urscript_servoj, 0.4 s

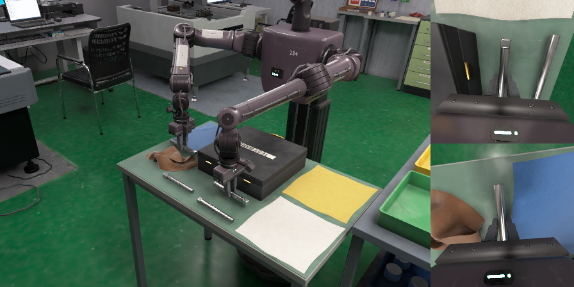R joints 102 52 -126 102 -63 2 49, 459 -277 21, -1 0 -100, -100 0 1, 18. L joints 96 9 -125 61 -65 25 52, 576 102 32, -9 0 -100, 100 -4 -9, 18. Torso joints 668. Base. Camera 1373 769 797, -64 -60 -48, -69 73 1
servoj([1.7802, 0.8994, -2.1972, 1.7851, -1.0924, 0.0337, 0.8530]) # right
rq_move(214) # right
servoj([1.6798, 0.1505, -2.1829, 1.0569, -1.1354, 0.4420, 0.9073]) # left
rq_move(214) # left
set_torso([0.668])
set_base([0.000, 0.000, 0.0000])

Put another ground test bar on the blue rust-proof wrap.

servoj([1.8234, 0.9253, -2.1773, 1.8250, -1.1422, 0.0491, 0.8648]) # right
rq_move(234) # right
servoj([1.7488, 0.1845, -2.1604, 1.0960, -1.1935, 0.4690, 0.8944]) # left
rq_move(234) # left
set_base([0.000, 0.000, -0.0002])
